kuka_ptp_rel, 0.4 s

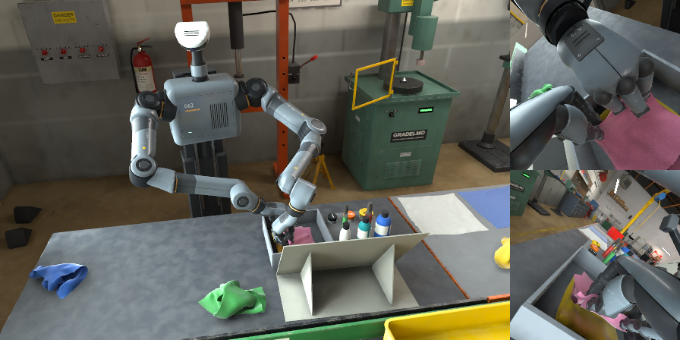R joints 57 25 -84 92 55 -23 5, 480 188 892, 6 26 -96, 17 95 27, 0, tips 15 35 124, 24 52 125, 6 51 126, -14 43 56. L joints 46 47 -53 88 84 -75 -61, 566 173 892, 5 26 -96, 18 95 26, 0, tips 16 -36 125, 24 -52 125, 6 -52 126, -14 -43 56. Torso joints 739. Base. Camera 1518 -219 1782, -83 24 -50, 30 95 -4

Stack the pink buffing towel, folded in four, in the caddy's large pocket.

R: PTP_REL {A1 0.32, A2 -0.03, A3 -0.98, A4 -0.41, A5 0.35, A6 -1.66, A7 -0.05}
R: GRIP(0.3)
L: PTP_REL {A1 -1.11, A2 -1.18, A3 0.56, A4 -1.46, A5 1.13, A6 1.50, A7 -1.79}
